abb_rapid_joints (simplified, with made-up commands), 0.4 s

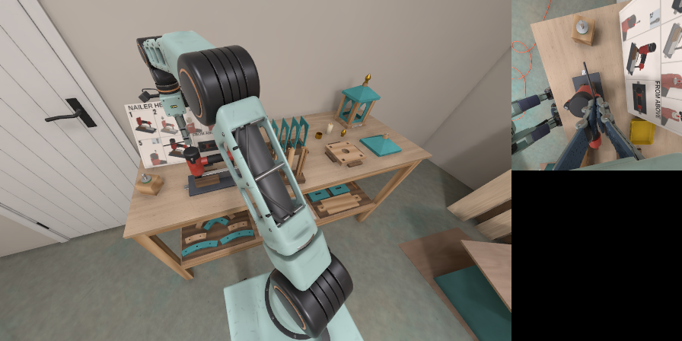R joints -21 37 -1 61 0 82 107, 589 203 226, 0 -1 -100, 100 6 0, 3. Torso joints 279. Base. Camera -3 111 616, 66 -20 -72, -30 -96 0
MoveAbsJ [-20.6,37.0,-0.7,61.1,0.0,82.0,106.5], v10, fine, tool0;
g_MoveTo 2.9;
Set_torso [279.1];
Set_base [0.0,0.0,0.0];

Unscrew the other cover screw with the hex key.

MoveAbsJ [-13.3,36.7,11.9,62.6,-7.3,81.5,56.6], v150, fine, tool0;
g_MoveTo 0.0;
Set_torso [280.6];
Set_base [0.0,0.1,0.0];
